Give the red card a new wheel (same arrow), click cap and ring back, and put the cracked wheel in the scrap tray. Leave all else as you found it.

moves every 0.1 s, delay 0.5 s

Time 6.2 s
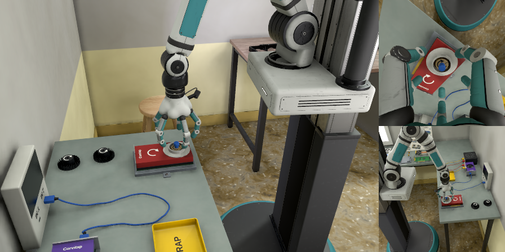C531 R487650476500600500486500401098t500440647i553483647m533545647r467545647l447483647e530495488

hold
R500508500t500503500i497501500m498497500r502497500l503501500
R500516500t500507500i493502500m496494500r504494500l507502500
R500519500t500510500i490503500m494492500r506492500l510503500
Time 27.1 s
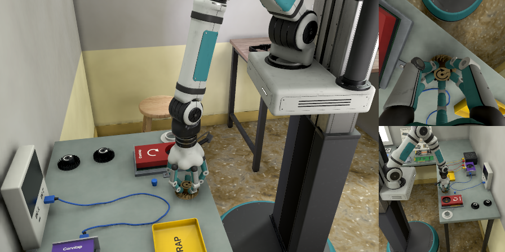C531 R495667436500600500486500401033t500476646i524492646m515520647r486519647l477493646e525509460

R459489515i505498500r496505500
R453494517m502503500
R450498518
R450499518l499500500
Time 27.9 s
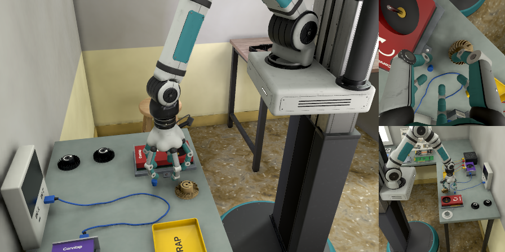C531 R476655443501600500486500401073t500455646i543486646m527536646r474536646l458486646e521507471

R451498518
R450498518
R450499518
R451500518
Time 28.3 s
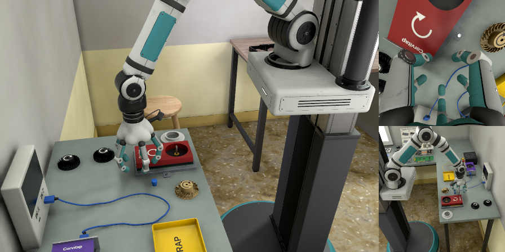C531 R457655450501600500486500401074t500455646i543486646m527536646r473536646l457486647e514512475

R451499517
R451499517
R454501517
R460503515
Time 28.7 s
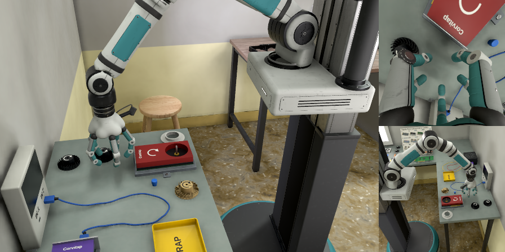C531 R435655458501600500486500401074t500455646i543486646m527536646r473536646l457486647e505522480

R471504511
R483505506
R493503503
hold
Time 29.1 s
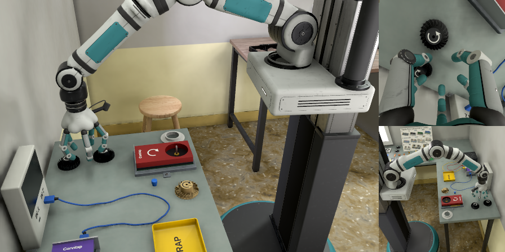C531 R413655466501600500486500401074t500455646i543486646m527536646r473536646l457486647e496537484

R501498501500500501500
hold
R501500500t500501500i499500500m499499500r501499500l502500500
R499506500t500505500i496502500m497497500r503497500l505501500
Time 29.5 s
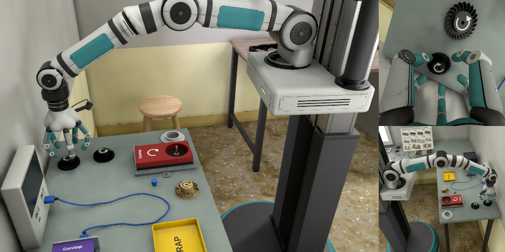C531 R399658471501600500486500401074t500455646i543486646m526536646r473536646l457486647e491554487

R497513500t500508500i492503500m495494500r505494500l508503500
R497516500t500511500i490503500m494492500r506492500l510504500
R499515501t500511500i489503500m494491500r507491500l511504500
R500510501t500511500i489503500m494491500r507491500l511504500
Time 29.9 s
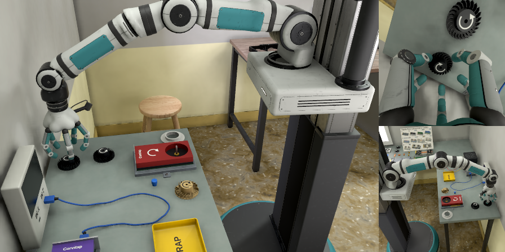C531 R399658471500600500486500401074t500455646i543486646m526536646r473536646l457486647e491553486

R501506501t500511500i489504500m493491500r507491500l512504500
Rt500511500i489504500m493491500r507491500l512504500
Rt500505500i490503500m494492500r506492500l505501500
Rt500505500i495502500m497496500r503496500l505501500
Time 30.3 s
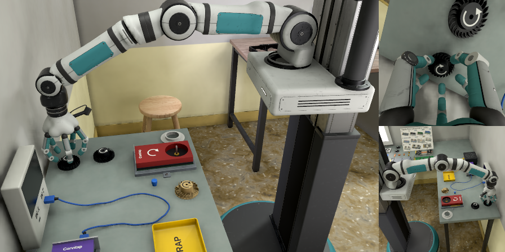C531 R397663471500600500486500401060t500463646i537488646m522531646r477531646l464488647e490559486

Rt500503498i495501497m498497498r502496498l506501497
R501496501t500509496i489504493m494492494r507491494l514504493
R501491501t500513493i482506490m490486490r511486490l519506489
R501481501t500513493i482506490m489485490r511485490l519506489
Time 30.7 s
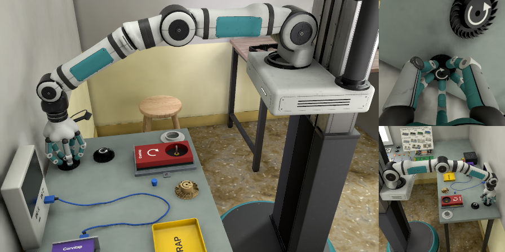C531 R397667471500600500486500401034t500476647i525492647m515521647r485521647l477493647e490563486

R503473501m490486491
R508465501
R515461502
R527466503
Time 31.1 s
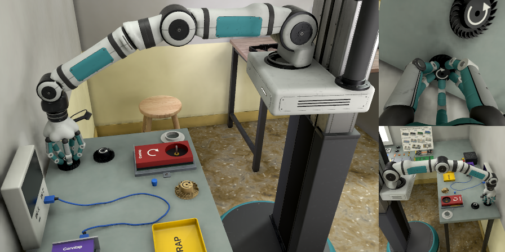C531 R397666471500600500486500401030t500478647i523493647m514519646r486519647l479493647e490561486

R537476504
R545486504
R550493505
R552497505
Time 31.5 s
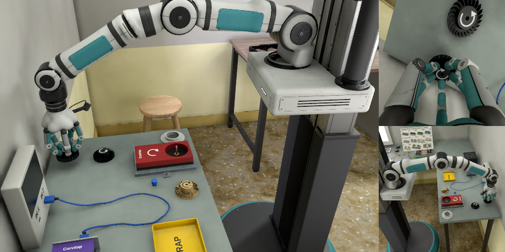C531 R399654471500600500486500401029t500479646i522493646m513519646r487518646l479494647e492546487

R553499505
R553499504
R553499505
R553499505
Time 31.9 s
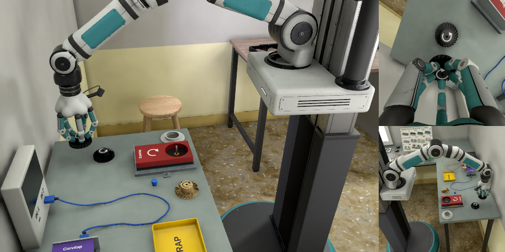C531 R413645471499600500486500401029t500479646i522493646m513519646r487518646l479494647e499529487

R553500505
R553499505
R553499505r512486490l519504490
R552499505
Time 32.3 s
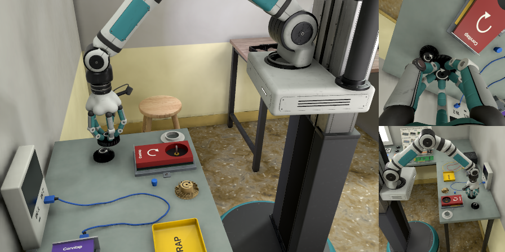C531 R436645473499600500486500401029t500479646i522493646m513519646r487518646l479494647e510513487

R552500505
R548503504
R542506504
R527510503
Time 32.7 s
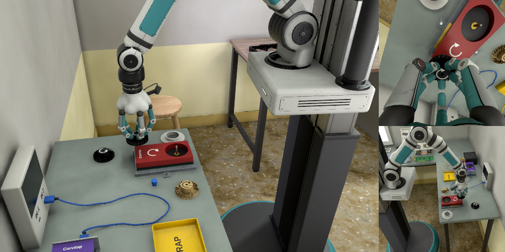C531 R459645474499600500486500401029t500479646i522493646m513519646r487518646l479494647e521502488

R511514502
R502511501
R500504501
hold
